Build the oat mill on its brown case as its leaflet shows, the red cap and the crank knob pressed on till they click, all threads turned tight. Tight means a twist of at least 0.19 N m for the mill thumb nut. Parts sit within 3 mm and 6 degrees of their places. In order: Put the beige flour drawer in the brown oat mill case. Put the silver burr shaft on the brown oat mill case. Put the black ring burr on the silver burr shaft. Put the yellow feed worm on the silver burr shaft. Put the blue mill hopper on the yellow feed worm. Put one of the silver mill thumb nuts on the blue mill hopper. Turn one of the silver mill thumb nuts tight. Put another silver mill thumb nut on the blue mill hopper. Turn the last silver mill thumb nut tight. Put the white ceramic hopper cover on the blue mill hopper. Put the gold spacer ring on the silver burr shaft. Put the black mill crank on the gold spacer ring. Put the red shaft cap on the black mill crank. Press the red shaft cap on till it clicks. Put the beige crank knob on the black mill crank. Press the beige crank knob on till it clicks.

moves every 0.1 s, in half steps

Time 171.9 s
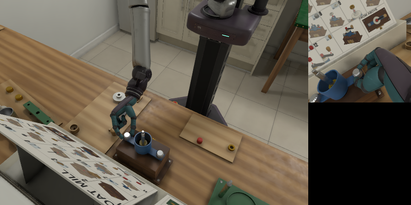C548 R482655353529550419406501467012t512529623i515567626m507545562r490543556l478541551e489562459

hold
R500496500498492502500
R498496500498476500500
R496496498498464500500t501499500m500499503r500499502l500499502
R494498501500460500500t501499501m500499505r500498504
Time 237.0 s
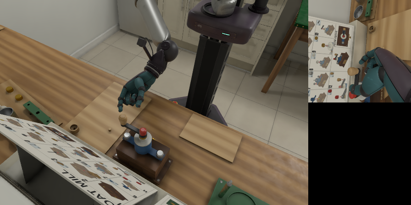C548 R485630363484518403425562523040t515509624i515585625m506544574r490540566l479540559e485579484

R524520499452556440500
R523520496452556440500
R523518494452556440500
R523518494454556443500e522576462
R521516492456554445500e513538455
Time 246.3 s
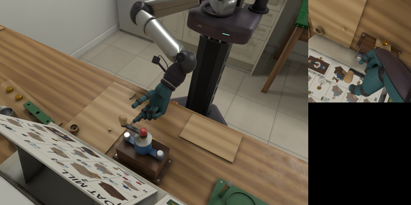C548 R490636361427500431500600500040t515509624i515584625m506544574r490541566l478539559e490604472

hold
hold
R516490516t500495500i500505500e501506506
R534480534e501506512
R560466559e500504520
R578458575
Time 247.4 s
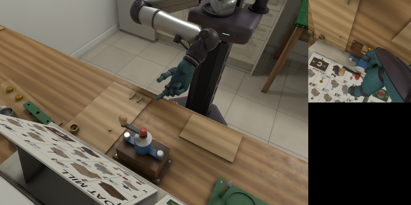C548 R509625379428500431500600500047t515504624i515589625m506544574r490541566l478539559e490604476

hold
R505496507
hold
hold
hold
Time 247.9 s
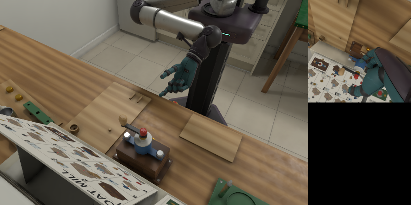C548 R512624382427500431500600500047t515504624i515589625m506544574r490541566l478539559e490604476

hold
hold
hold
hold
hold
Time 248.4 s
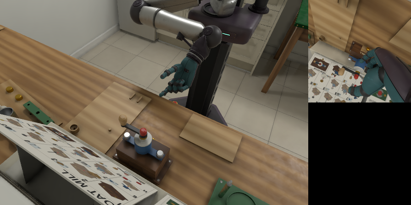C548 R512624382427500431500600500047t515504624i515589625m506544574r490541566l478539559e490604475

done
